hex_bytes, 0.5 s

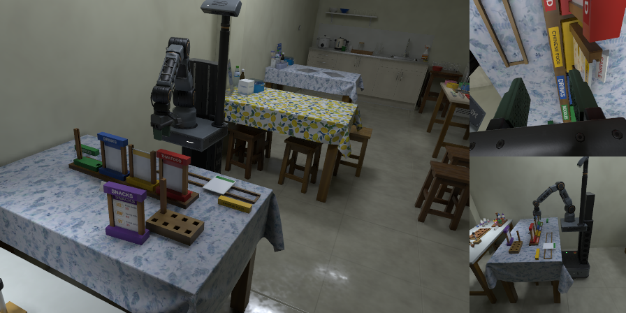R -284 576 1408, -1 100 0, -42 0 -91, 50. Base. Camera 839, 3 42 91, 100 -8 0

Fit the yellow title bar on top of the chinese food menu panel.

C814FEA8580F8007E577A800800800
